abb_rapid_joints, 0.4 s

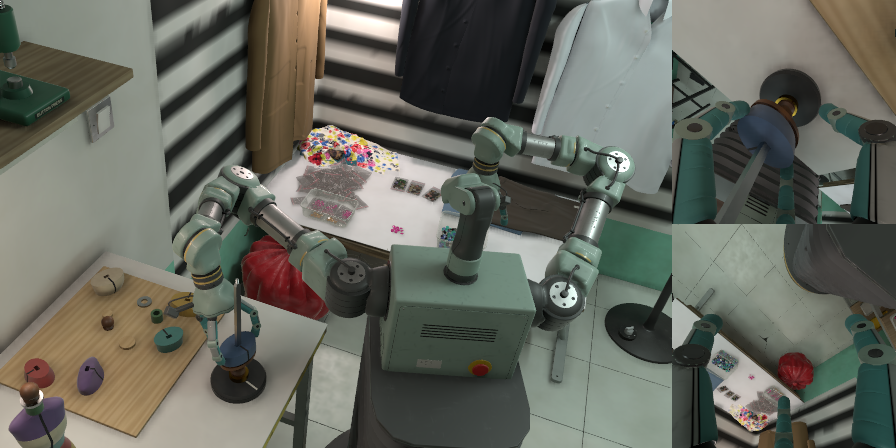R joints 117 29 -86 114 -101 117 138, 380 -95 170, 0 0 -100, 0 100 0, 142, tips 0 -82 147, 71 41 147, -71 41 147. L joints 100 44 63 132 -90 -108 89, -34 459 107, -19 -27 -94, 54 77 -33, 92, tips 0 53 147, 47 -23 147, -51 -25 147. Torso joints 171. Base. Camera -988 294 1191, 79 -3 -62, 3 -100 8
T_ROB_R: MoveAbsJ [116.6,29.4,-86.2,114.4,-101.2,117.2,137.8], vmax, fine, tool0;
T_ROB_R: g_MoveTo 142.1;
T_ROB_R: Set_thumb [0.0,-81.8,146.7];
T_ROB_R: Set_index [70.7,40.8,146.7];
T_ROB_R: Set_middle [-70.7,40.8,146.7];
T_ROB_L: MoveAbsJ [100.0,43.6,62.6,132.0,-90.4,-107.8,89.0], vmax, fine, tool0;
T_ROB_L: g_MoveTo 91.9;
T_ROB_L: Set_thumb [0.0,52.6,147.0];
T_ROB_L: Set_index [47.4,-23.4,146.6];
T_ROB_L: Set_middle [-50.7,-24.6,146.6];
Set_torso [171.5];
Set_base [0.0,0.0,0.0];

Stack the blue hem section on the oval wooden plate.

T_ROB_L: MoveAbsJ [100.2,43.1,63.2,131.4,-90.2,-107.9,90.1], vmax, fine, tool0;
T_ROB_L: g_MoveTo 114.7;
T_ROB_L: Set_thumb [0.0,64.9,147.0];
T_ROB_L: Set_index [56.5,-32.4,146.6];
T_ROB_L: Set_middle [-57.2,-33.5,146.7];
Set_base [0.1,0.0,0.0];
